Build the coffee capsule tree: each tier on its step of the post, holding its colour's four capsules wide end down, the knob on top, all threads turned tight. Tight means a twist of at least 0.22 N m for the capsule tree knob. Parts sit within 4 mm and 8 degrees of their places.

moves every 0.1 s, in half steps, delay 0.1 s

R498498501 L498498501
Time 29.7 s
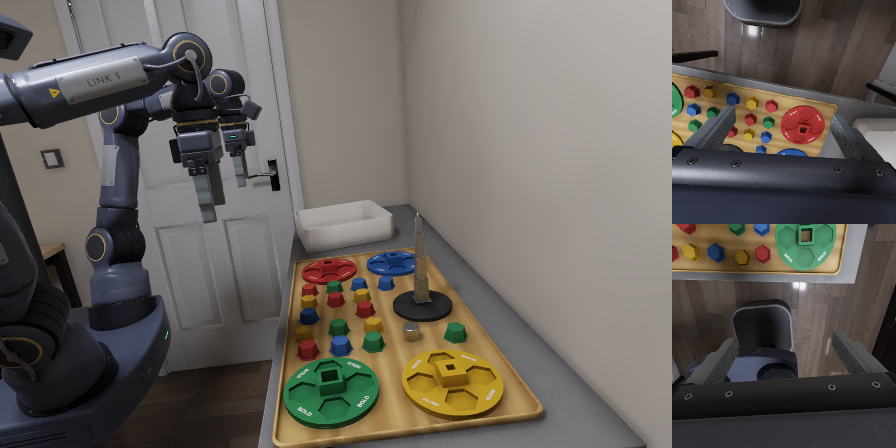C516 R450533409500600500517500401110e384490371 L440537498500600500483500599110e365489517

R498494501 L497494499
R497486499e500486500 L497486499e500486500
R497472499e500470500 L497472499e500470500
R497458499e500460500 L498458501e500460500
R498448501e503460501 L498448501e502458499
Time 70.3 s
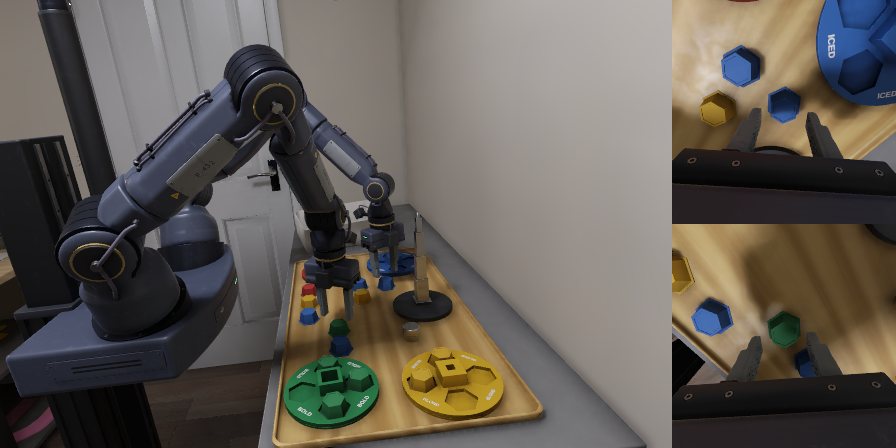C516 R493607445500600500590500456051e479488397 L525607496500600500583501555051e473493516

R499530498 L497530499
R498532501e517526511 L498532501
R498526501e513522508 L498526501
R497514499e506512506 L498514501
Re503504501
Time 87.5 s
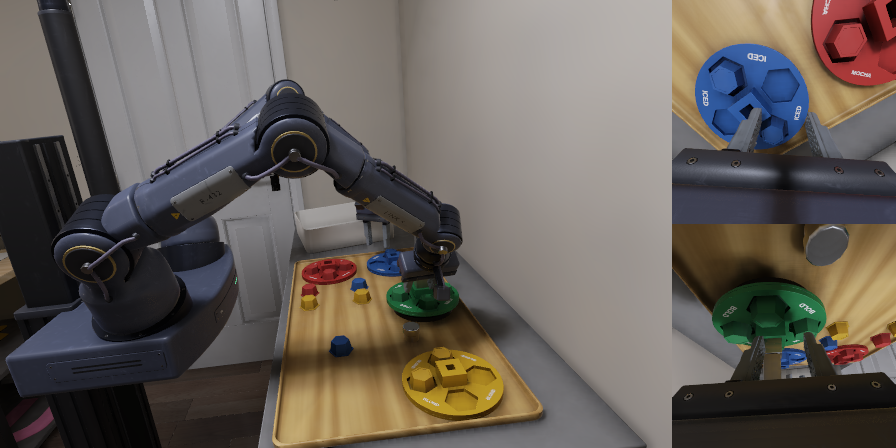C516 R538599453491579560401500485044e487504390 L522602534500600500422500562051e469488518

R432506531470480494500 L421494439500538500500
R433500539470480494500 L421496439501536502500
R434498541471480491500 L419498436501538502500
R440496541473482491500 L423498439500536500500
R442500544473482489500 L420502437500536500500
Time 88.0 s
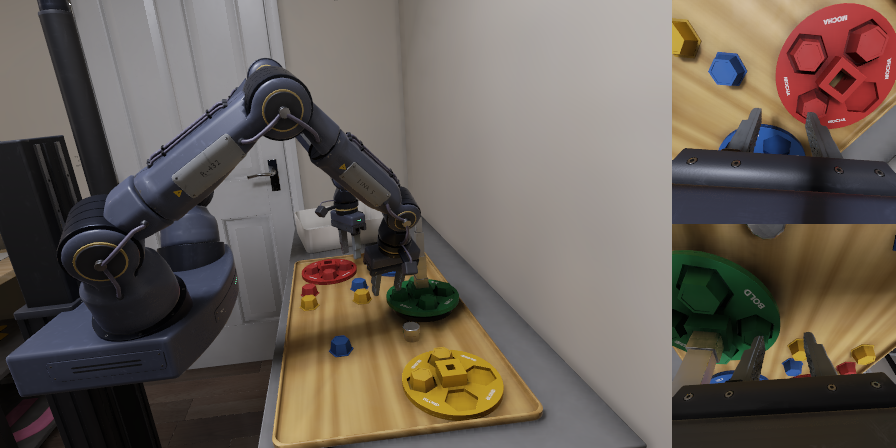C516 R519601461488594533406500466044e478490412 L499602516500600500451500587051e458474512

R444504550473480489500 L420508437500538500500
R456510554474480488500 L423514439500538500500
R468518558474480486500 L422518437501538502500
R483522553476484487500 L432518446501532502500
R496520542483486489500 L447516460498524501500
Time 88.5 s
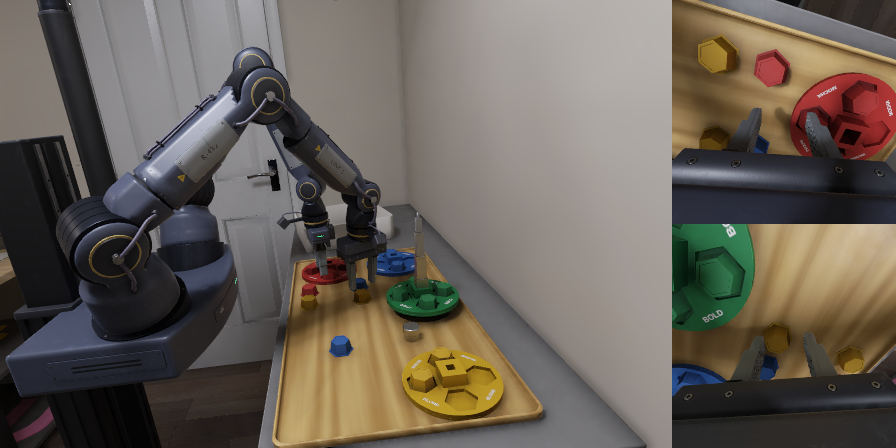C516 R507604476496600506414500449044e467491438 L479605499500600501484499599051e457471502

R502514523489492493500 L467510474498514501500
R501506508 L485504488500506500500
hold
L499498498
hold
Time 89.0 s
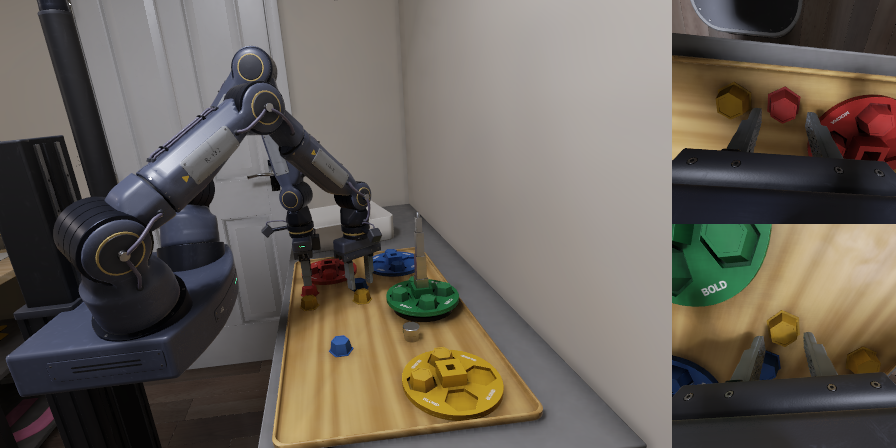C516 R508607480500600499416499445044e465494443 L473607495500600500494500600051e457472499

hold
hold
R499500498
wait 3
R497516497502498499507 L497516499500502500500
R497532497 L497534499
